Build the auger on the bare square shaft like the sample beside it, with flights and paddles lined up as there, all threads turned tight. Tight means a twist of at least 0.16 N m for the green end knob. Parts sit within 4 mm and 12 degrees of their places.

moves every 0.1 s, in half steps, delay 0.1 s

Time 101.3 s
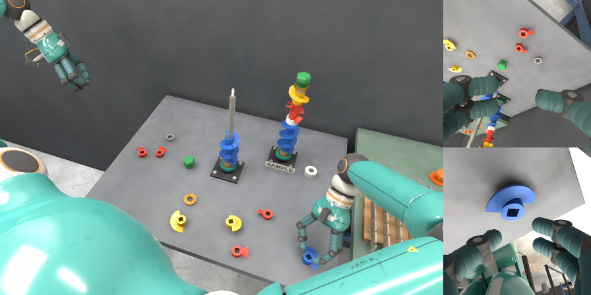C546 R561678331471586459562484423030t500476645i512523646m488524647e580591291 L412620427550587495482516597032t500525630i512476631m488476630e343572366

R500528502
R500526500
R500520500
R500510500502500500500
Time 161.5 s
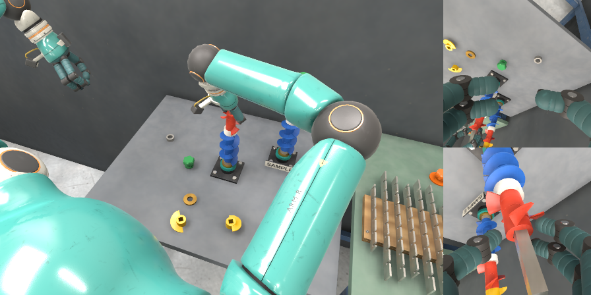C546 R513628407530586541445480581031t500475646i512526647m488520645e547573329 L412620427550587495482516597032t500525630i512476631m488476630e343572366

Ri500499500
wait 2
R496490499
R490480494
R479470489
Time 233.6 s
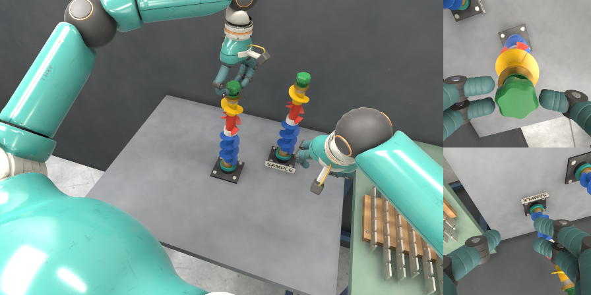C546 R557620353510586549413484547033t500475645i512525647m488524646e579582257 L512611407500600500442500418039t500529630i512472630m488472631e439564395

L502500500500394500500
L502500500500394500500e502484485
L500500500502394501500
L500500500502394501500
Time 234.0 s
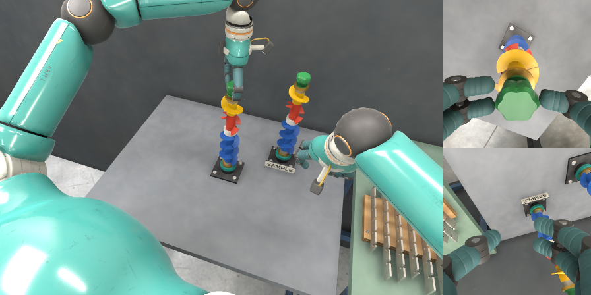C546 R557620353510587549413484547033t500475645i512525647m488524646e579582257 L512611407500600500527500404039t500529630i512472630m488472631e440560391

L500500500502418500500t500495500i500505501m500505500
L500500500500460500500
L500498500500488500500i500505500m500505500
Lt500498500i500506500m500505500
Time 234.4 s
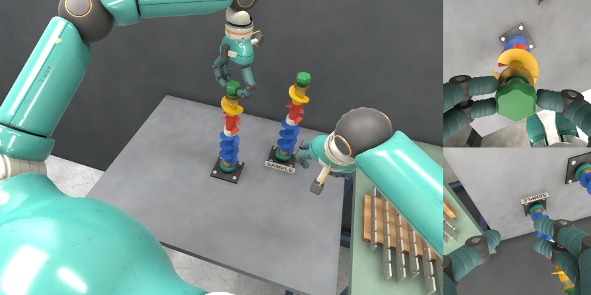C546 R557620353510586549413484547033t500475645i512525647m488524646e579582257 L512611407500600500560500420031t500525630i512476631m488476631e440559391

Lt500503500m500505500
Lt500499498i500503498m500503498
Lt500495496i500504497m500504497
Lt500491496i500507496m500507496
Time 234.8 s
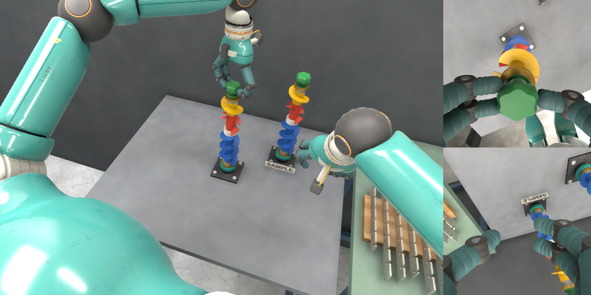C546 R557620353510587549413484547033t500475645i512525647m488524646e579582257 L512611408500600500561500421029t500525629i512479631m488479631e440559391

L502500500500524500500
L500500500500566500500t500491497i500509497m500509497
L500500500498596499500
L500500500498606500500e499514511
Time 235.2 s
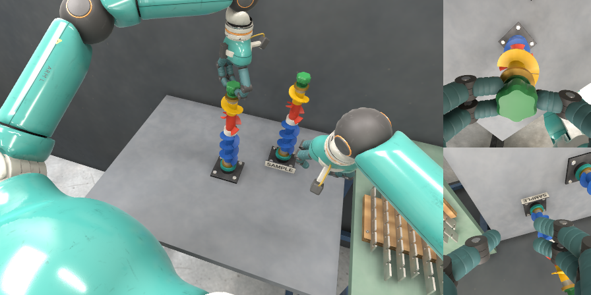C546 R557620353510586549413484547033t500475645i512525647m488524646e579582257 L512611408500600500533500406026t500523629i512480630m488480630e440561392

L500500500498606500500
L498500500498606500500
L498500500498606499500e497512511
L498500500500606498500
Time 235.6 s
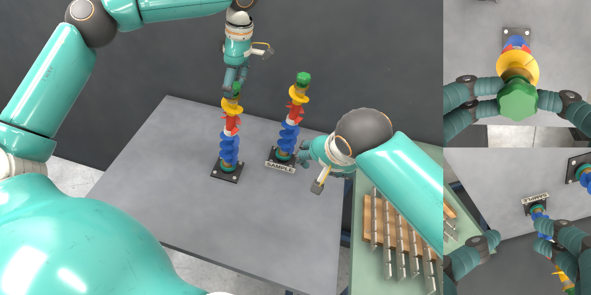C546 R557620353510586549413484547033t500475645i512525647m488524646e579582257 L512611407500600500457500410026t500523629i512481630m488480630e440564395

L498500500500606498500
L499500502498606500500e502514508
L499500502498606500500
L499500504498606500500e501514506
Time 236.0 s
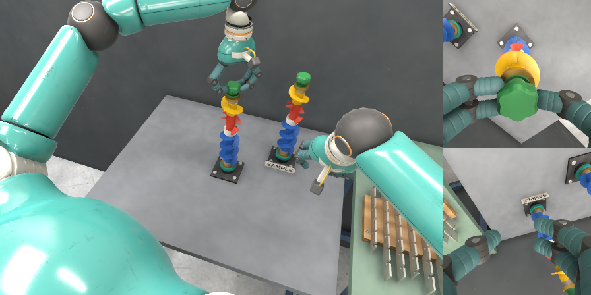C546 R557620353510587549413484547033t500475645i512525647m488524646e579582257 L512611407500600500406500467026t500523629i512481630m488480630e439567397

L499500504498606500500
L499500504498608500500e501510504
L500500506498608499500
L500500506498606499500
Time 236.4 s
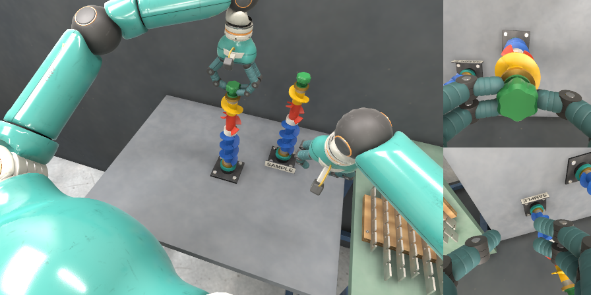C546 R557620353510586549413484546033t500475645i512525647m488524646e579582257 L512611407500600500415500553026t500523629i512480631m488480630e440570398

L501500506500604500500e503510503
L501500506500606500500
L501500506498606500500
L503500505498606500500e504508501
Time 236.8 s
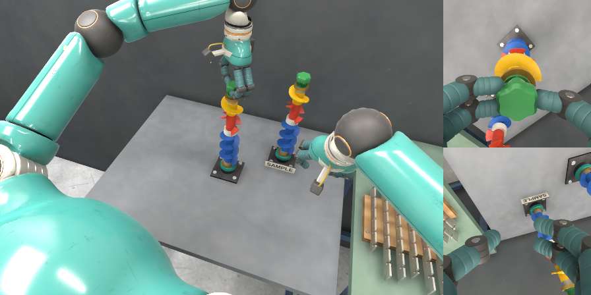C546 R557620353510586549413484547033t500475645i512525647m488524646e579582257 L512611407500600500467500594026t500523629i512480631m488480630e440572399

L503500505498606499500
L503500505498606499500
L505500503498606500500e506510500
L505500503500606500500
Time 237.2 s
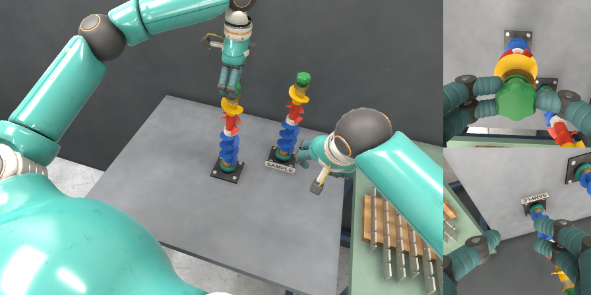C546 R557620353510586549413484547033t500475645i512525647m488524646e579582257 L512611408500600500543500590025t500522629i512480631m488479631e441575400

L505500503500608498500
L504500501498606500500e504506499
L504500501498582500500
L504500501500542500500
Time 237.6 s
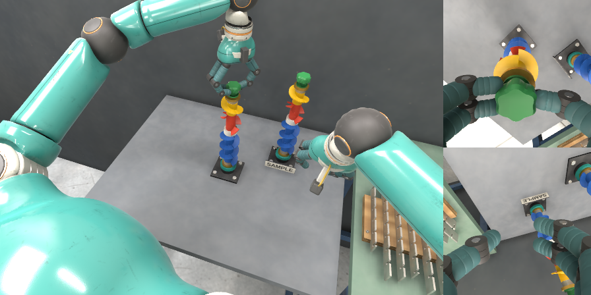C546 R557620353510586549413484547033t500475645i512525647m488524646e579582257 L512611408500600500594500535025t500522629i512480631m488479631e441576401

L502500501500512500500
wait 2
Lt500496498i500505498m500505498
Lt500501500i500501500m500501500
Lt500502500i500499500m500499500
Lt500503500i500497500m500497500
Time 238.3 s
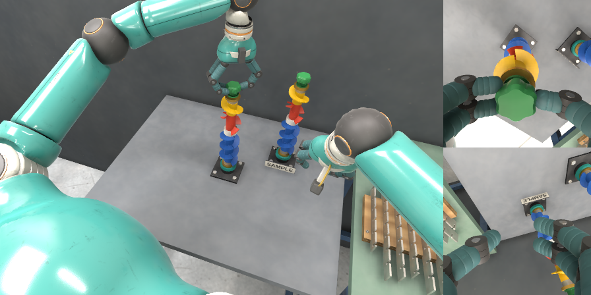C546 R557620353510586549413484547033t500475645i512525647m488524646e579582257 L512611408500600500597500524028t500524629i512479631m488478631e442577401

Lt500503500i500496500m500496500
Lt500504500i500494499m500495499
Li500495499m500495499
Li500497499
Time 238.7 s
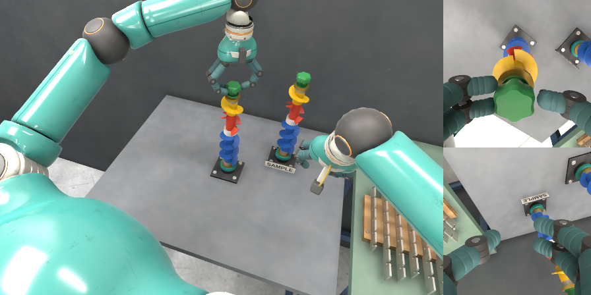C546 R557620353510587549413484547033t500475645i512525647m488524646e579582257 L512611408500600500597500525036t500527629i512474631m488474631e442577401

Li500499500m500499500
Lm500501500
L502500500500476500500
L500500500500436500500
L500500500502406500500e495488497
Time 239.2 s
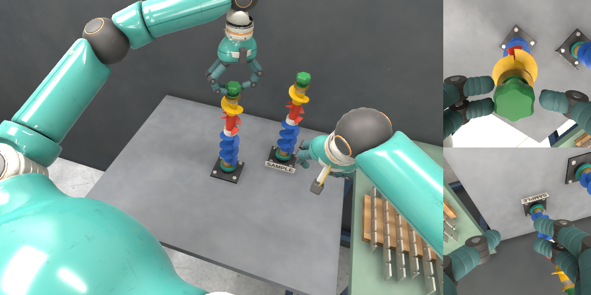C546 R557620353510587549413484547033t500475645i512525647m488524646e579582257 L513611408500600500595500531039t500529629i512472631m488472630e442577400

L499500502502396500500
L498498500502394500500
L498500500500394500500
L500500500500394502500e499488494
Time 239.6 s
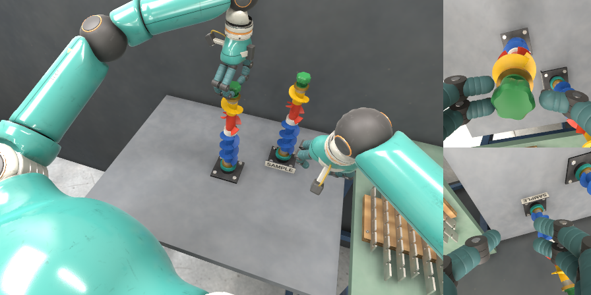C546 R557620353510586549413484547033t500475645i512525647m488524646e579582257 L512611408500600500550500586039t500529629i512472631m488472630e441575400

L500500500502394501500
L500500498502396501500
L498500500502394500500e495486495
L498500500502394500500
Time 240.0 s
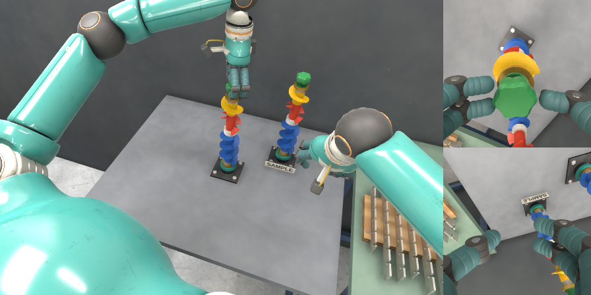C546 R557620353510586549413484547033t500475645i512525647m488524646e579582257 L512611408500600500475500597039t500529629i512472631m488472630e441573399

L498500499502394500500
L500500498500396500500
L500500500500394500500e498484492
L500500500502394500500
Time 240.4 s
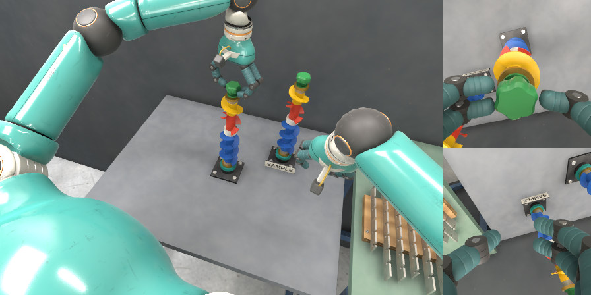C546 R557620353510586549413484547033t500475645i512525647m488524646e579582257 L512611408500600500414500551039t500529629i512472631m488472630e440571399

L500498498502394501500
L500500498500396500500
L500500500502396500500e498484492
L500500500502394501500
